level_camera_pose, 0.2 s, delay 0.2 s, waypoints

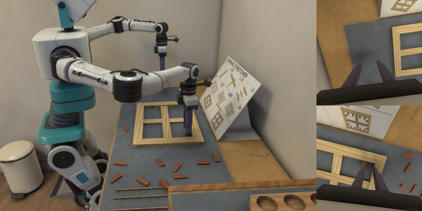R 111 550 876, 1 100 0, 14 0 -99, 30. L 12 461 1358, 0 100 0, 4 0 -100, 58. Base. Camera 613, -1 45 89, 100 3 0
R528637469501600500514500401030 L503615589500600500504500400058 B500500500

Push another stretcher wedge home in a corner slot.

R523635449500600500551500414030 L503615589500600500503499400058
